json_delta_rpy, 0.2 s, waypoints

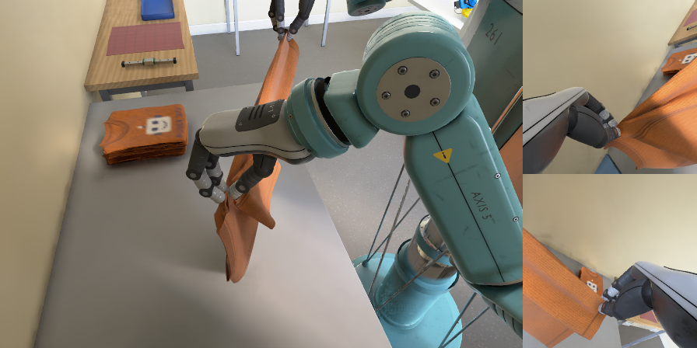R 442 -201 372, 20 -4 -98, 95 -21 21, 0, tips 15 38 125, 22 50 126, 4 51 126. L 538 226 373, 20 -5 -98, -95 22 -21, 0, tips 16 -41 123, 18 -56 125, 4 -55 125. Base. Camera 509 475 652, -2 -70 -72, -100 3 0

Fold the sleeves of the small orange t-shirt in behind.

{"right": {"position": {"x": 22.6, "y": -5.9, "z": -18.0}, "rotation": {"roll": 0.1, "pitch": 0.2, "yaw": 0.4}, "grip": 0.01, "thumb": {"thumb_x": 3.3, "thumb_y": 30.3, "thumb_z": -13.5}, "index": {"index_x": -3.6, "index_y": -18.8, "index_z": -9.0}, "middle": {"middle_x": 0.7, "middle_y": -9.7, "middle_z": -5.2}}, "left": {"position": {"x": 22.5, "y": -5.1, "z": -17.8}, "rotation": {"roll": 0.5, "pitch": 0.5, "yaw": 0.5}, "thumb": {"thumb_x": 2.0, "thumb_y": -21.5, "thumb_z": -9.4}, "index": {"index_x": 1.2, "index_y": 16.6, "index_z": -7.0}, "middle": {"middle_x": -0.1, "middle_y": 7.1, "middle_z": -3.1}}, "base": {"forward": 0.0, "left": 0.4, "turn_left": 0.0}}
